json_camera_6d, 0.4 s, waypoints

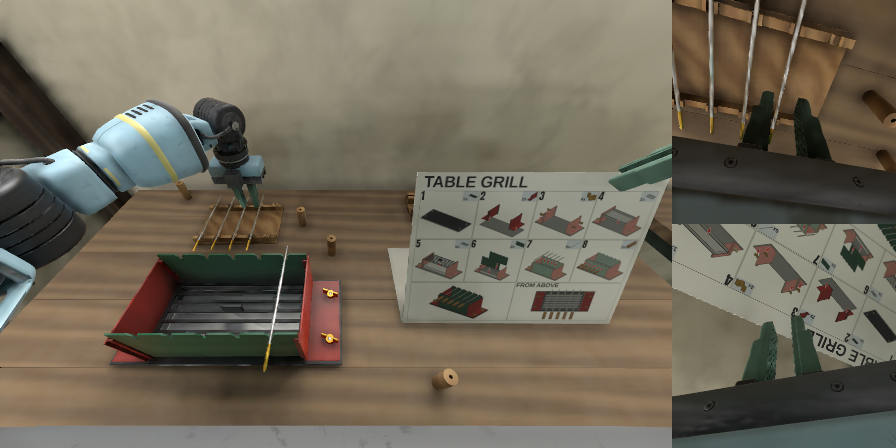R 376 -63 286, -1 27 96, -76 62 -18, 16. L -225 -58 588, 0 69 72, 100 -1 2, 22. Base. Head 0 47. Camera 478, 0 -69 -73
{"right": {"position": [0.376, -0.063, 0.286], "rotation": [0.649, 0.736, -0.195, -0.761, 0.623, -0.181], "gripper": 0.016}, "left": {"position": [-0.225, -0.058, 0.588], "rotation": [-0.021, -0.724, 0.690, 1.000, -0.013, 0.017], "gripper": 0.022}, "base": [0.000, 0.000, 0.000], "head": [0.000, 0.813]}

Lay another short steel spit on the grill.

{"right": {"position": [0.377, -0.063, 0.286], "rotation": [0.649, 0.736, -0.195, -0.761, 0.623, -0.181], "gripper": 0.016}, "left": {"position": [-0.225, -0.018, 0.632], "rotation": [-0.012, -0.724, 0.689, 1.000, -0.001, 0.017], "gripper": 0.022}, "base": [0.000, 0.000, 0.000], "head": [-0.002, 0.811]}
